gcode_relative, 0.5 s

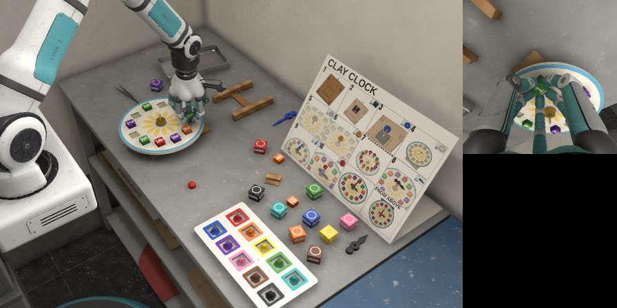R 562 211 851, 0 7 -100, -99 17 1, 21, tips 0 -19 147, 19 -7 146, 10 14 147, -11 15 146, -16 -5 146. Base. Camera -1 -877 1838, 39 61 -69, 82 -57 -3

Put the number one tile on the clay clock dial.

G91 G1 X-0.2 Y0.5 Z-4.2 A-1.1 B0.5 C0.0 S5.7
M100 (thumb) 0.0 0.9 -0.9
M100 (index) 0.1 -1.4 -0.8
M100 (middle) 0.2 -0.3 -1.0
M100 (little) -1.0 -0.2 0.1
